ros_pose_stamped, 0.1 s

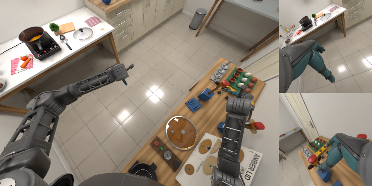R 549 -527 322, 76 -7 -65, -9 -100 0, 54, tips 15 0 125, 15 94 126, 6 43 74, -10 40 66. L 551 207 257, 3 -14 -99, -52 -85 10, 96, tips 15 12 123, 21 -106 124, 4 -106 125, -13 -107 122. Base. Camera 217 10 853, 39 6 -92, 16 -99 0
right_pose: {position: {x: 0.5490, y: -0.5271, z: 0.3222}, orientation: {x: 0.907, y: -0.042, z: 0.418, w: 0.017}}
right_gripper: {position: 0.0542}
right_thumb: {thumb_x: 0.0147, thumb_y: -0.0004, thumb_z: 0.1246}
right_index: {index_x: 0.0148, index_y: 0.0943, index_z: 0.1255}
right_middle: {middle_x: 0.0059, middle_y: 0.0434, middle_z: 0.0741}
right_ring: {ring_x: -0.0098, ring_y: 0.0402, ring_z: 0.0657}
left_pose: {position: {x: 0.5513, y: 0.2065, z: 0.2570}, orientation: {x: 0.961, y: -0.269, z: 0.034, w: 0.061}}
left_gripper: {position: 0.0960}
left_thumb: {thumb_x: 0.0150, thumb_y: 0.0120, thumb_z: 0.1231}
left_index: {index_x: 0.0211, index_y: -0.1056, index_z: 0.1242}
left_middle: {middle_x: 0.0040, middle_y: -0.1062, middle_z: 0.1253}
left_ring: {ring_x: -0.0126, ring_y: -0.1069, ring_z: 0.1215}
base: {forward: 0.0000, left: 0.0000, turn_left: 0.000}

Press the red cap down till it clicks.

right_pose: {position: {x: 0.5428, y: -0.5259, z: 0.3259}, orientation: {x: 0.907, y: -0.043, z: 0.418, w: 0.017}}
right_thumb: {thumb_x: 0.0148, thumb_y: -0.0003, thumb_z: 0.1247}
right_index: {index_x: 0.0148, index_y: 0.0945, index_z: 0.1255}
right_middle: {middle_x: 0.0060, middle_y: 0.0434, middle_z: 0.0743}
right_ring: {ring_x: -0.0098, ring_y: 0.0402, ring_z: 0.0658}
left_pose: {position: {x: 0.5518, y: 0.2066, z: 0.2570}, orientation: {x: 0.961, y: -0.269, z: 0.035, w: 0.060}}
base: {forward: 0.0001, left: -0.0001, turn_left: 0.000}
